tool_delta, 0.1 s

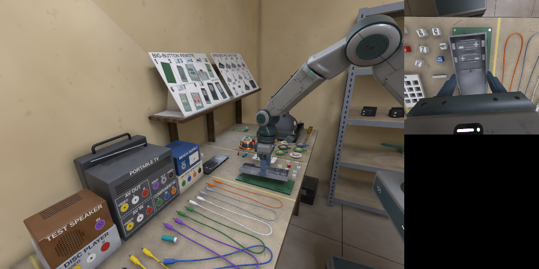R 230 423 684, -4 100 -8, -51 -8 -85, 69. Base. Camera 479, -3 33 94, 100 9 0

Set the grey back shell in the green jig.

R508501509500501509498 B500500500
